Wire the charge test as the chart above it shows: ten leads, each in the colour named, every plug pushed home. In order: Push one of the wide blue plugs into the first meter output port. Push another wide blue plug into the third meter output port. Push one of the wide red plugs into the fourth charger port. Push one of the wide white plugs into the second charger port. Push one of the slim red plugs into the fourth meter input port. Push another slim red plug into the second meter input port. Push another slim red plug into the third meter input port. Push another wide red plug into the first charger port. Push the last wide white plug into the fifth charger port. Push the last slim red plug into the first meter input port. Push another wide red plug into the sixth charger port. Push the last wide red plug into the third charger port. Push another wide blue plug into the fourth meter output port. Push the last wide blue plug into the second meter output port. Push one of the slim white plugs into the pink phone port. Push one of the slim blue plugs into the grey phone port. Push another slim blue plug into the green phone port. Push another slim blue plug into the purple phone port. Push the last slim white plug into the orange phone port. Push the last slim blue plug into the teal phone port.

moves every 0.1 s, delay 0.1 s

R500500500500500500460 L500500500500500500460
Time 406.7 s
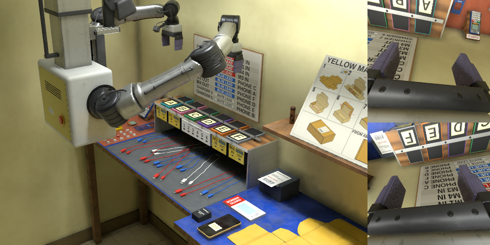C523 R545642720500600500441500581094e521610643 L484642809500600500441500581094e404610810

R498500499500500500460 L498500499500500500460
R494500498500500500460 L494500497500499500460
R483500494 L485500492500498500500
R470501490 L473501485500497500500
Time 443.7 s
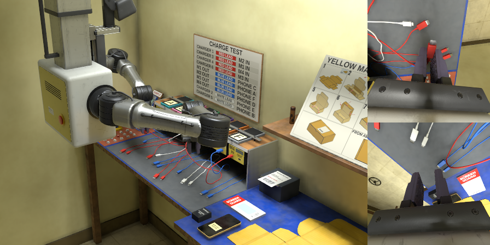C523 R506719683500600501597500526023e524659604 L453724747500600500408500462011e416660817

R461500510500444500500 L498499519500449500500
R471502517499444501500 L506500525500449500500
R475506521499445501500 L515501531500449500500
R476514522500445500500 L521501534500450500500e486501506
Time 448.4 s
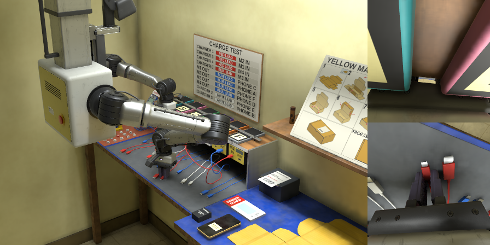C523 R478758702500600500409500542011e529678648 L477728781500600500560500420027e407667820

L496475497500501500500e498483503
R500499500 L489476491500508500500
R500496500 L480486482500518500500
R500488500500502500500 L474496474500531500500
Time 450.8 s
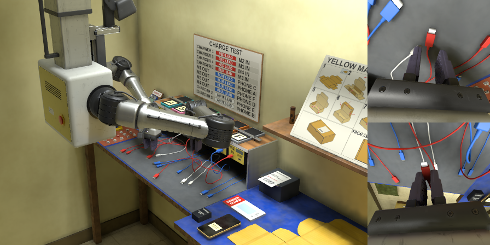C523 R515726704500600500575500434011e529669624 L460747750500600500414500551027e419669813

R513506509500522500500
R505503504500510500500
hold
hold
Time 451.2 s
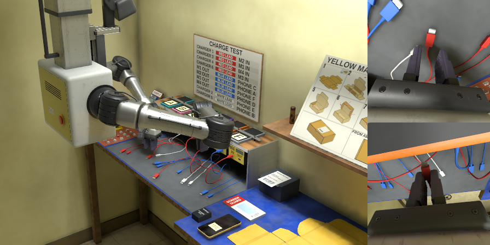C523 R519727706500600500559500419011e529671626 L460747750500600500414500551027e419669813

hold
hold
R503501503 L498502497500501500495
R507502505 L496505494
R510503507 L493511490499501500500
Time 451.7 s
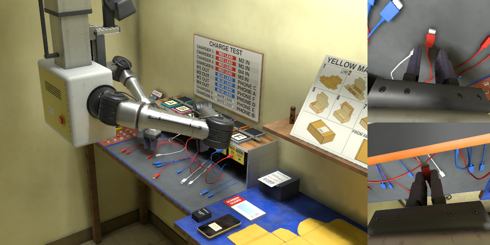C523 R520728707500600500560500420011e530671627 L459747749500600500414500552027e419670813

R512503509501500500500 L491517488499501500500
R511503509 L493520492500501500500
R509502507 L497518497
R507500505 L499513499
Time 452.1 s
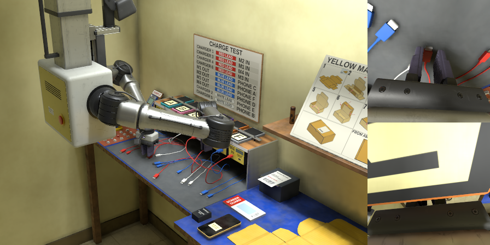C523 R524729710500600501559500420011e530671629 L456754745500600500415500553022e420675811

R506500504 L501507501
R505500504 L502503503
R505500504 L504501506
R507499505 L506500511
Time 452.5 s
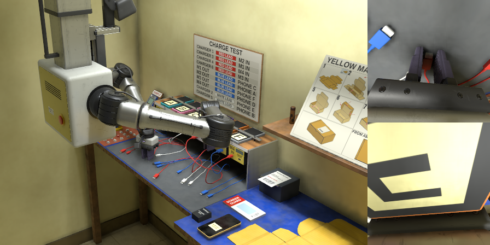C523 R527729712500600501560501420011e530671631 L457757746500600500415500553022e420677811

R508499505 L509499514
R508498506 L509499513
R508498506 L507499510
L505500506
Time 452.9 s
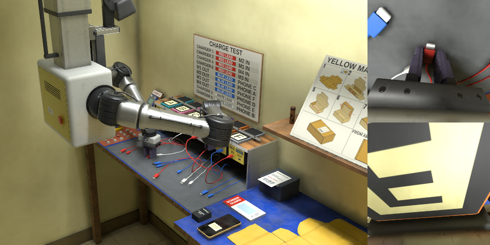C523 R528729713499600500560500420011e530671632 L459758750500600500415500553022e419676812

L503502503
R502499502
R500500500
hold
